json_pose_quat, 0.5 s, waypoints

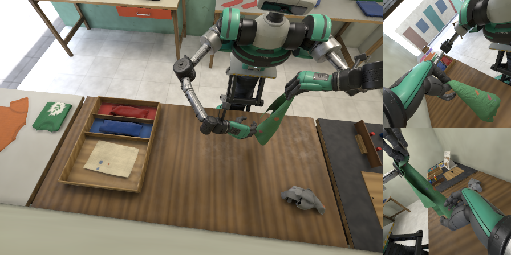R 461 -69 288, -73 50 -46, 57 82 -1, 29, tips 16 24 124, 21 69 125, 4 69 125, -12 69 121, -27 71 109. L 421 37 458, -8 -21 -98, 37 90 -22, 0, tips 13 -40 125, 21 -47 125, 6 -49 126, -12 -47 122, -27 -48 110. Base. Camera 889 -288 962, -47 -5 -88, -12 99 1
{"right": {"position": [0.461, -0.069, 0.288], "rotation": [0.495, -0.258, -0.816, -0.152], "gripper": 0.029, "thumb": [0.016, 0.024, 0.124], "index": [0.021, 0.069, 0.125], "middle": [0.004, 0.069, 0.125], "ring": [-0.012, 0.069, 0.121], "little": [-0.027, 0.071, 0.109]}, "left": {"position": [0.421, 0.037, 0.458], "rotation": [0.018, -0.189, -0.976, 0.109], "gripper": 0.000, "thumb": [0.013, -0.040, 0.125], "index": [0.021, -0.047, 0.125], "middle": [0.006, -0.049, 0.126], "ring": [-0.012, -0.047, 0.122], "little": [-0.027, -0.048, 0.110]}, "base": [0.000, 0.000, 0.000]}

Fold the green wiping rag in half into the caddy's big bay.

{"right": {"position": [0.428, -0.031, 0.290], "rotation": [0.490, -0.300, -0.799, -0.179], "gripper": 0.028, "thumb": [0.015, 0.025, 0.125], "index": [0.021, 0.068, 0.126], "middle": [0.004, 0.069, 0.126]}, "left": {"rotation": [0.018, -0.190, -0.976, 0.109], "thumb": [0.019, -0.073, 0.107], "index": [0.019, -0.031, 0.116], "middle": [0.005, -0.038, 0.120]}}
